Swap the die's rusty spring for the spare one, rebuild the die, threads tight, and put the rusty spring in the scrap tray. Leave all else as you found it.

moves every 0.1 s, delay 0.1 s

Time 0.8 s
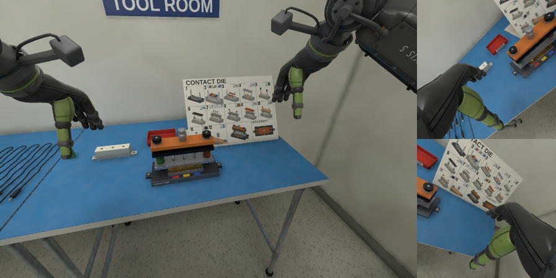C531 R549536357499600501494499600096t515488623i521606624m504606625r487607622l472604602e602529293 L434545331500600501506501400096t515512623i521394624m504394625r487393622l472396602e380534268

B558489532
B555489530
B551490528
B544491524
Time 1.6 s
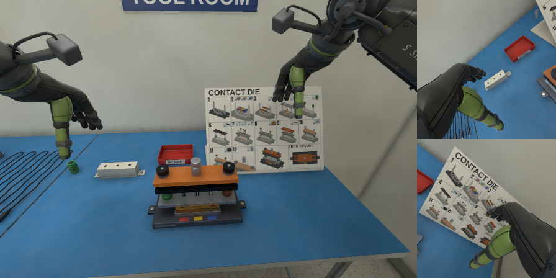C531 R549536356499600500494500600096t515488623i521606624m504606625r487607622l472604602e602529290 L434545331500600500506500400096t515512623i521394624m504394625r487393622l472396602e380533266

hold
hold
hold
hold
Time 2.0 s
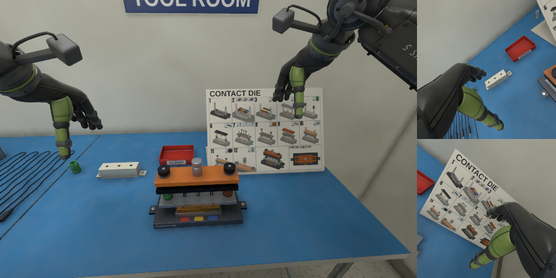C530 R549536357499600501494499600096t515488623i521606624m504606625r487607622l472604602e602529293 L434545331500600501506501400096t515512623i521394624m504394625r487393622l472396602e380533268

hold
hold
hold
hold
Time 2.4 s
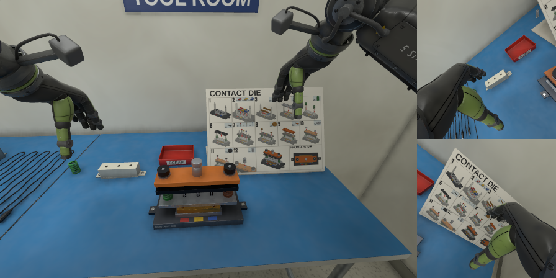C531 R549536357499600500494500600096t515488623i521606624m504606625r487607622l472604602e602529293 L434545331500600501506501400096t515512623i521394624m504394625r487393622l472396602e380533268

hold
R489507492500495500500t500510501i500490501m500489500r500489500l500492504 L489507508t500490501i500510501m500511500r500511500l500508504
R476514484500490500500t500512501i500488501m500488500r500488500l500491505 L478516517t500489501i500512501m500512500r500512500l500509505
R468519479500486500500t500513501i500487501m500488500r500489500 L469522523t500487501i500513501m500512500r500512500
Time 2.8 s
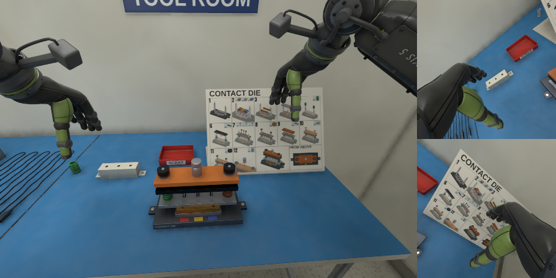C531 R544539354499600500487500599086t515496624i521597626m504598625r488598622l472598605e602531293 L430548335500600501506500400086t515504624i521403626m504402625r488402622l472402605e379536267

R464521476500485500500t500512500i500489500m500488500r500489500l501493503 L466523526t500488500i500511500m500512500r500512500l501507503
R463523475500484500500t500512500i500489500m500488500r500488500l501491503 L465524526t500488500i500511500m500512500r500512500l501509503
R463522475500484500500t500512500i500490500m500488500r500488500l501490502 L465524526t500488500i500510500m500512500r500512500l500510502
R463522475499484500500t500506500l500491501 L465524527t500494500r500507500l500509501
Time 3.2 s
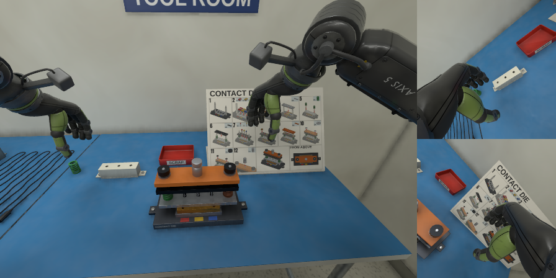C531 R530548345500600501466499594061t515509624i521585626m504585625r488586622l473589609e602534295 L417558345500600500506500400062t515492624i521415626m504415625r488415622l473411609e377542266

R464523475499484500500t501513499i500494500r500495500l500493500 L465524527t500487499i500506499m500503499r500505500l500507500
R469524479500485500500t500502500m500496500r500496500l500497500 L466524527t500498500i500504500m500504500r500504500l500503500e500506502
R475525483500488500500t500503500i500496500m500496500r500496500l500496500 L466524527t500497500i500504500m500504500l500504500e502506506
R485526489499493501500t501514498i500490499m500494499 L466523527t501486497i500509499m500506499r500502500
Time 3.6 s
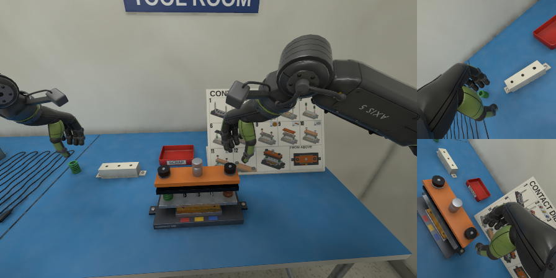C531 R515559335501600500446500584046t515518624i521578626m504579625r488579622l473581609e599538299 L401569358500600500506500400046t515483624i521422625m504421625r488422622l473419609e376546266

R494524494t499500500i500499500m500499500 L466524527t500499500i500501500m500501500l500502500
R500514498 L468524526500500501500
Rt499492501 L471524524
L480524516
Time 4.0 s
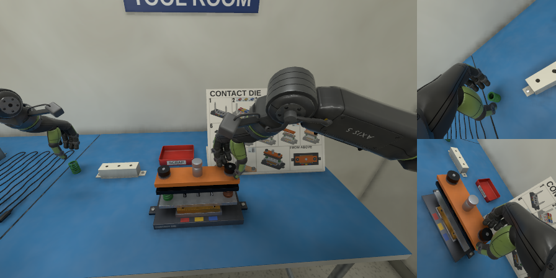C531 R512567333500600500443500582042t515519624i521575626m504576625r488577622l473579609e599542300 L386580370500600499506499400041t515480624i521424625m504424625r488423622l472421609e379550272

L490521508t500502500
L497512503t500501500
hold
hold
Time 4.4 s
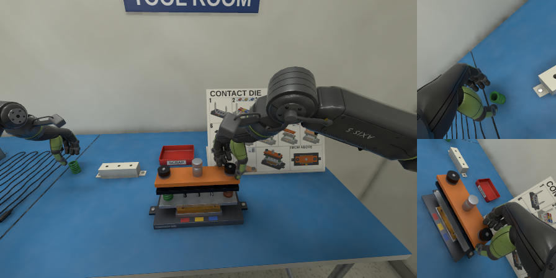C531 R512567333500600500443500582044t515517624i521576626m504576625r488577622l473579609e599542300 L382588374500600500506500400044t515483624i521424625m504423625r488423622l472421609e381554275

hold
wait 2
L502497498
R502499499
L502497499
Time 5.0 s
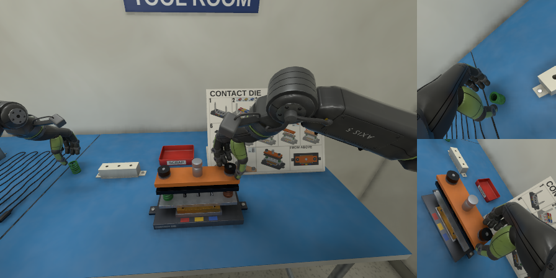C531 R512567333500600500443500582044t515517624i521576626m504576625r488577622l473579609e599542300 L382588373500600500506500400044t515483624i521424625m504423625r488423622l472421609e380554275

hold
L501498499
hold
L501503499
L501512498
L501519498
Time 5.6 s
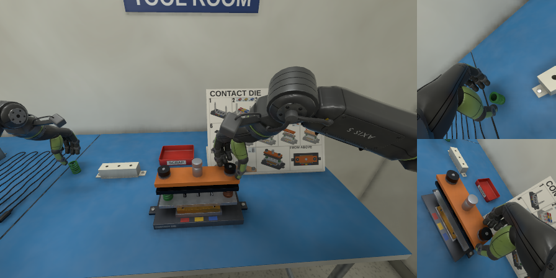C531 R512567333500600500443500582044t515517624i521576626m504576625r488577622l473579609e599542300 L382589373500600500506500400044t515483624i521424625m504423625r488423622l472421609e380555274

L501519499
L502514499
L501506499
L501500499
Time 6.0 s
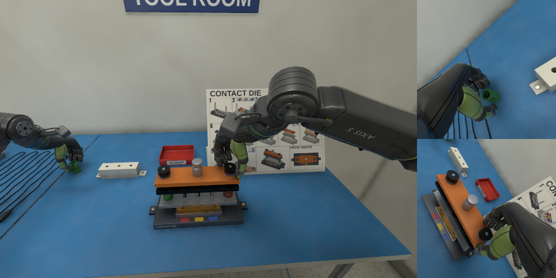C531 R512567333500600499443500582044t515517624i521576626m504576625r488577622l473579609e599542300 L382597373500600500506500400044t515483624i521424625m504423625r488423622l472421609e380557274

hold
Lt500495500i500505500m500505500r500505500l500504500
hold
Li500505500m500505500r500505500l500504500
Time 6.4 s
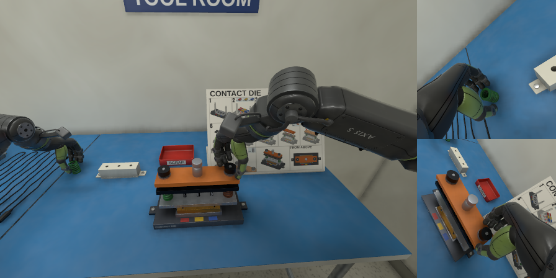C531 R512567333500600500443500582044t515517624i521576626m504576625r488577622l473579609e599542300 L382597373500600500506500400040t515481624i521426626m504426625r488425622l472423609e380557274

Lt500496500i500505500m500505500r500505500l500504500
Lt500496500i500505500m500505500r500505500l500504500
Li500505500m500505500r500505500l500505500
Lt500496500i500506500m500505500r500505500l500505500
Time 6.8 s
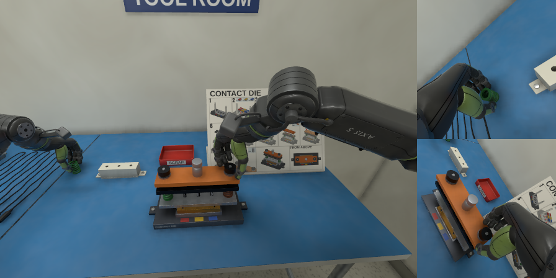C531 R512567333500600500443500582044t515517624i521576626m504576625r488577622l473579609e599542300 L382597373500600500506500400027t515475624i521433626m504433625r488432622l472429609e380557274

Lt500496500i500505500m500505500r500505500l500505500
Lt500496500i500506500m500505500r500505500l500505500
Lt500498500i500501500m500505500r500505500l500506500
Lt500496499i500503499m500501499r500506500l500507500
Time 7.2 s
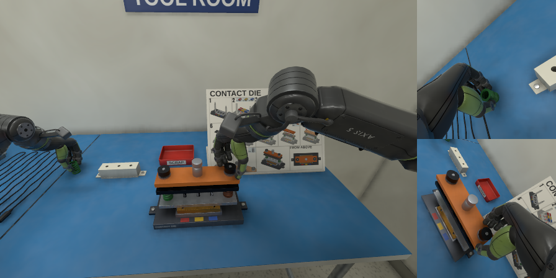C531 R512567333500600500443500582044t515517624i521576626m504576625r488577622l473579609e599542300 L382597373500600500506500400021t515473625i521437626m504437626r488438622l472434609e380557274

Lt501488497i500506498m500501499
Lt502481494i499510497m500503498
Lt502480494i499511497m500505498
Li499512496m500507497r500501500l500501500
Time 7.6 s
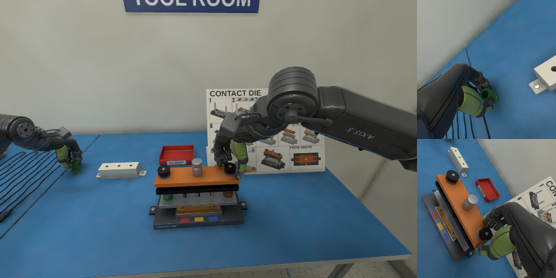C531 R512567333500600500443500582044t515517624i521576626m504576625r488577622l473579609e599542300 L382597373500600500506500400018t516470624i521437626m504436625r488443622l472441609e380557274

Li500513496
hold
hold
L505483496e500491500
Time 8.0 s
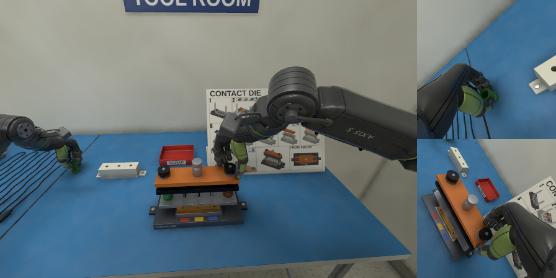C531 R512567333500600500443500582044t515517624i521576626m504576625r488577622l473579609e599542300 L382597373500600500506500400018t516470624i522438626m504437625r488443622l472441609e380557274

Re500497499 L512469492e498486497
R501498498 L525467484e495488492
R501497498501500500500 L536474478e493489488
L542480474
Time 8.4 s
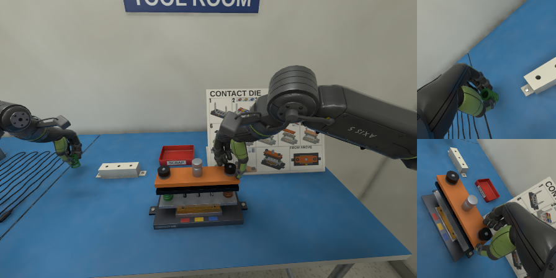C531 R512567333500600500443500582044t515517624i521576626m504576625r488577622l473579609e599541299 L390586368500600500506500400018t516470624i522439626m504437625r488443622l472441609e378553271

L543480473
L544480473
L543481473
L544480473
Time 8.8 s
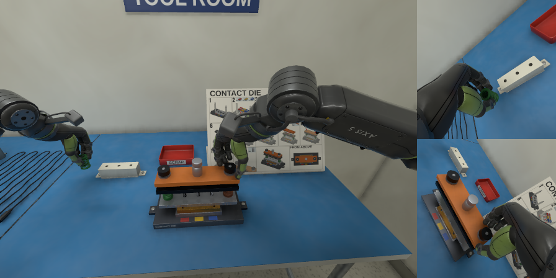C531 R512566333500600500443500582044t515517624i521576626m504576625r488577622l473579609e599541300 L410577356499600501506501400018t516470624i522439626m504437625r488443622l472441609e376549266

L544480473
L544480473
L543481473e507486508
L543481473e509484510
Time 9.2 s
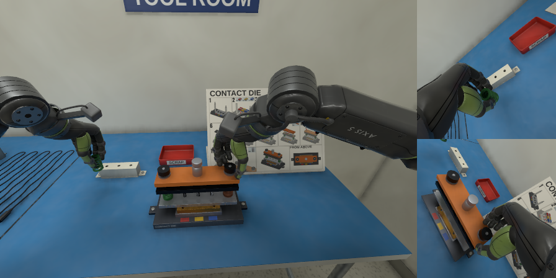C531 R512567333500600500443500582044t515517624i521576626m504576625r488577622l473579609e599541300 L426570345500600501506501400018t516470624i522439626m504437625r488443622l472441609e377547268

L543481473e512483513
L544481473
L543481474
L543481474
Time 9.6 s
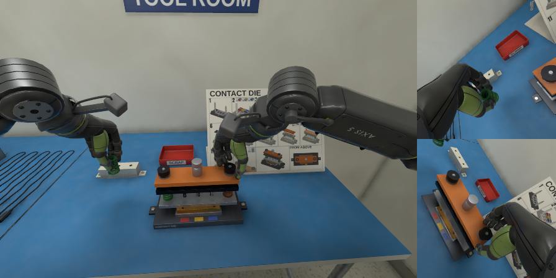C531 R512567333500600500443500582044t515517624i521576626m504576625r488577622l473579609e599541300 L445563334500600500506500400018t516470624i522439626m504437625r488443622l472441609e381540273

L543481473
L544484472e525475516
L544488472
L544496472
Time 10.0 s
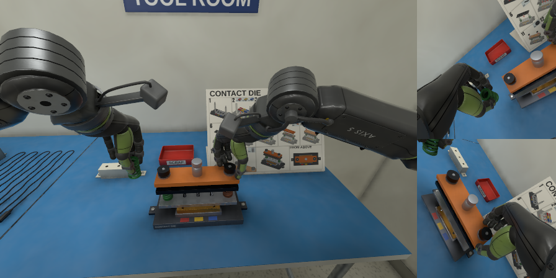C531 R512567333500600500443500582044t515517624i521576626m504576625r488577622l473579609e599541300 L463556322500600500506500400018t516470624i522439626m504437625r488443622l472441609e391530280

L543505473
L536520477
L527535482
L519545487
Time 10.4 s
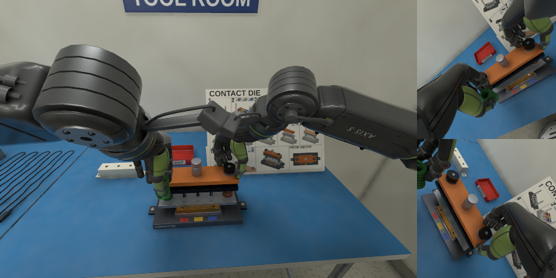C531 R512567333500600500443500582044t515517624i521576626m504576625r488577622l473579609e599541300 L480562312499600500506500400018t516470624i522439626m504437625r488443622l472441609e404523288

L515548490t500482495i498512496m501507498e515514516
L512547491
R500499499 L510543491
L507535494
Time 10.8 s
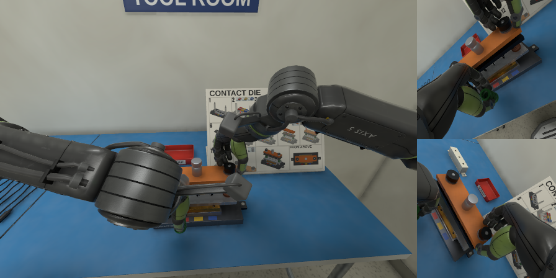C531 R512566333500600500443500582044t515517624i521576626m504576625r488577622l473579609e599541300 L487584307500600500506500400018t514470624i521439626m504437626r488443622l472441609e414531297

L503527496
L501522498t502481494
L500519499t502486496i500509497m500506498
L500511499t501495499i500503499m500502499
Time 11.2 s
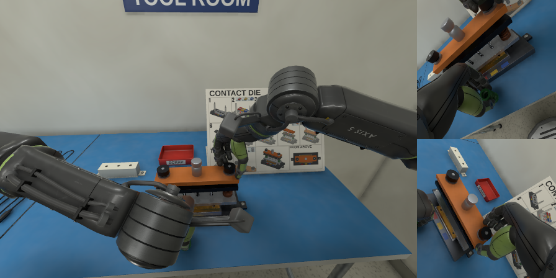C531 R512567333500600500443500582044t515517624i521576626m504576625r488577622l473579609e599541300 L488594306500600500506500400018t514470624i521439626m504437626r488443622l472441609e416536300

L499503499t500501500i500499500m500499500r500499500l500499500
Lt500503500i499497500m500497500r500496500l500496500
Lt500505500i499495500m500495500r500494500l500494500
Lt500509500i500489500m500491500r500486500l500486500
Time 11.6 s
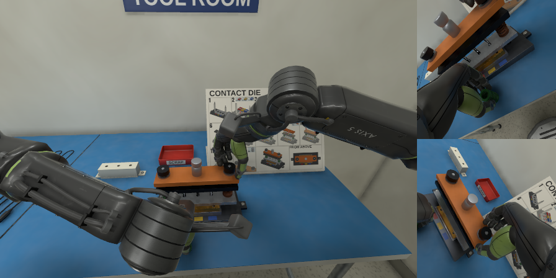C531 R512567333500600500443500582044t515517624i521576626m504576625r488577622l473579609e599541300 L488596306500600500506500400024t515474624i520435626m504434626r488440622l472438609e416538300

Lt500506500i501492500m500493500r500489500l500487500
Lt500503500m500496500r500491500
Lr500496500
hold
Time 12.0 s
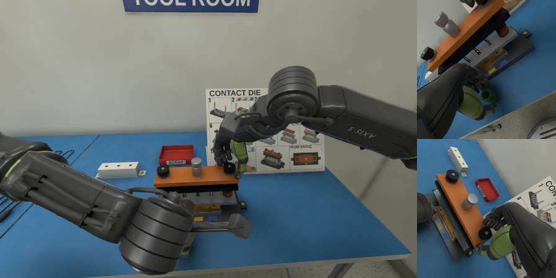C531 R512567333500600500443500582044t515517624i521576626m504576625r488577622l473579609e599541300 L488596307500600500506500400037t514479625i521427626m504427626r488428622l472425609e416538300

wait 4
L499500499
hold
L499500499
hold
hold
L499484499t501503500i500496500m500497500r500496500l501496500
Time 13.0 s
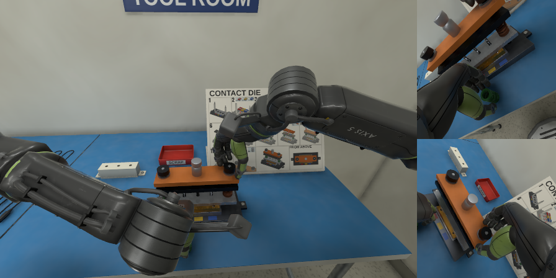C531 R512567333500600500443500582044t515517624i521576626m504576625r488577622l473579609e599541300 L488597307500600500506500400037t514479625i521427626m504427626r488427622l472425609e416538300

L499468500500501500500e495480491
L498457503500504500500e488476487
L496453505500509500500
L494451508500513500500t500501500
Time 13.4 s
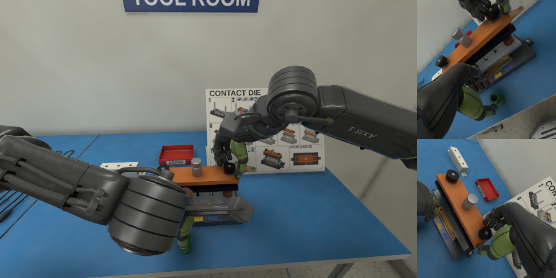C531 R512567333500600500443500582044t515517624i521576626m504576625r488577622l473579609e599541300 L488585307500600500503500400043t515482625i521424626m504424626r488424622l473421609e413532297

L493452510500515500500
L491456514500516499500
L489463519500517499500
L483475528500517500500
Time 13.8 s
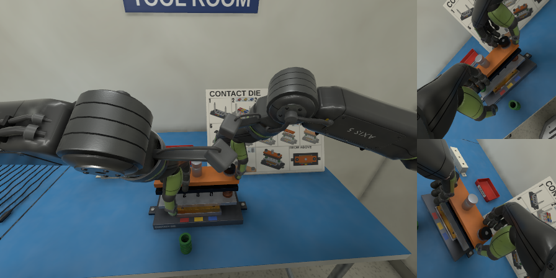C531 R512567333500600500443500582044t515517624i521576626m504576625r488577622l473579609e599542300 L484563313500600500479500402044t515482625i521423626m504424626r488423622l473421609e401529289

L479488534500516500500
L479500534500515500500
L482508529501513500500
L489516518501508500500e490514496
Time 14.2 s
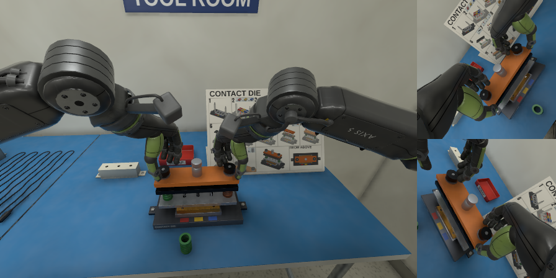C531 R512567333500600500443500582044t515517624i521576626m504576625r488577622l473579609e599542300 L477559326500600499459499409044t515483625i521423626m504424626r488423622l473421609e396535287

L495520507
L499513501
hold
hold
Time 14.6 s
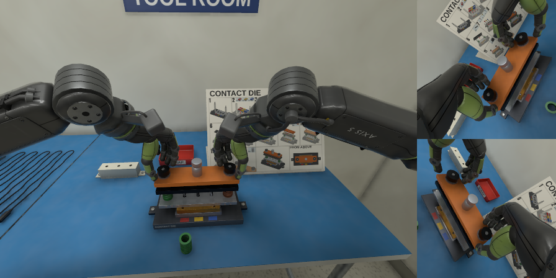C531 R512567333500600500443500582044t515517624i521576626m504576625r488577622l473579609e599541300 L474566331500600500453500412044t515483625i521423626m504424626r488423622l473421609e392540286

hold
hold
R500499500t500505500i500495500m500495500r500495500l500496500 L500502500t500495500i500505500m500504500r500505500l500504500
R501500499t501506499i500497499m500498499l500495500 L500504499t500494499i500504499m500502499l500505500
R502500491t500504500i500496500m500496500l500497500 L499503491t500496500i500505500m500504500l500503500
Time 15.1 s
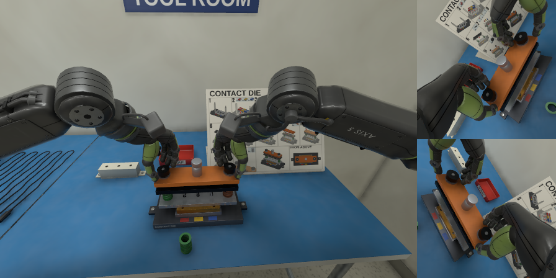C531 R512567333500600500443500582038t515521624i521573625m504573625r488573622l473575609e599542300 L474567331500600500453500412038t515479624i521427626m504427626r488427622l473424609e392540286

R501499482t500506499i500496500l500498500 L496500485t500494499i500504499m500503499l500502500
R488498478t500499500i500501500m500501500r500498500l500498500 L485498495t500501500i499500500m501500500r500501500l500502500
R475500480t500506499i500496499m501494498r500496500l500496500 L477499510t500494499i499505499m501505498r500504500l500505500
R478500501t501512497i500494498m501489497r501496499 L487499521t501488497i499512498m500507498
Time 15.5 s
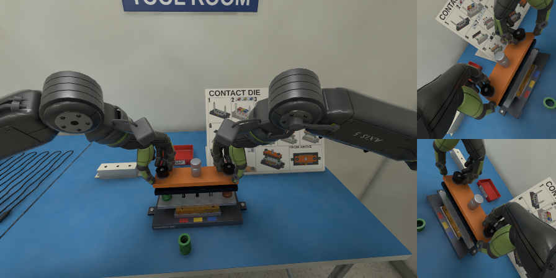C531 R508567327499600500443499582035t515524624i521572625m504576625r486579623l473572609e595540300 L469567330500600500453500412036t515476624i521423626m504427625r488429622l473428609e388542282

R492499526t502518495i500490498m500492498r502494498l500501500 L508499523t501483495i499515497m500506498
R517499537t500494501i500502501m500499501r500499499l500503500 L530500509t499506501i500499500m500500501r500497500l500497500
R535501530t499488503 L539500488t499512503
R539500507t494484504 L533499466t505514504e512488506
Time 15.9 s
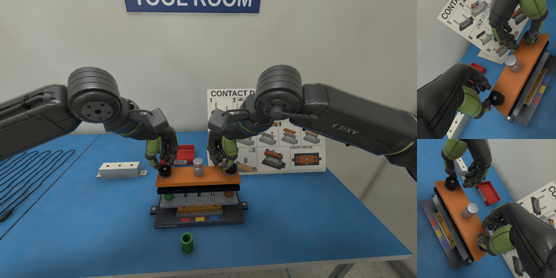C531 R511566338499600499442500582020t532535620i521569625m504571625r487572621l472574609e599542301 L477567335500600500453500412029t500474622i521431625m504429625r488429622l473428610e398541289

R536501486t484482505i500502500 L520499457t515508503
R518501475t474475506 L496498477t509500501
R490506474t474477504 L475499503t503498500
R465502473t492497500i500493500 L461500517t500497500r500506499
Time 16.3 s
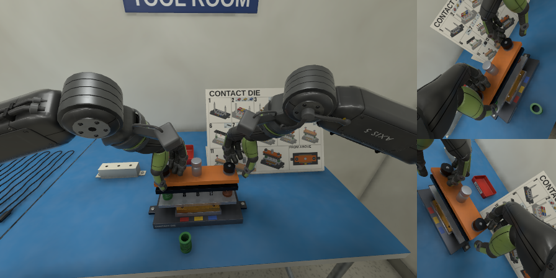C531 R517566333499600501444498583043t516518625i520581626m504572625r487572621l472574609e602543297 L478567325500600500452500412037t516481625i521429625m504429625r488423623l473427609e394538288

R460502475t501505499i501486499e474487514 L460500520r499508498
R472500496t504508499i501488498m502491498 L481499522m499505499r500502499
R493498523i500498500m501494499r502494499 L508499522i500504500m500501500
R519499537m500499500 L532499509
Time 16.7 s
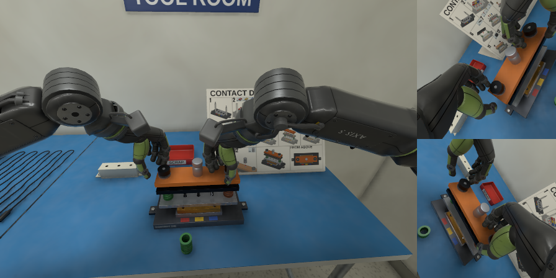C531 R506566330500600500443500582035t514521624i521568625m504572625r487573621l473574609e596539302 L469567335501600500453500412035t515478625i521429625m504429626r487430621l473427609e390542284

R535501530i500503501 L540500489r500499501
R537500507 L531498468e511488506
R529499487t493509500 L515498462t509490499e499489496
R502499472t497504500 L488499479t502496499
